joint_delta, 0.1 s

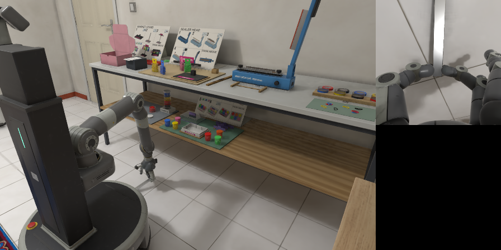R joints -8 76 5 90 -17 15 -46, 574 119 72, 2 4 -100, 43 90 5, 12, tips 0 -20 158, 30 97 175, 0 16 160, -30 99 175. Torso joints 281. Base. Camera -482 -962 1211, 74 52 -43, 57 -82 -2

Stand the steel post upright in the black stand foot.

R490457498550505494512488t500505498i500497501m500492496r500497501 B500500500
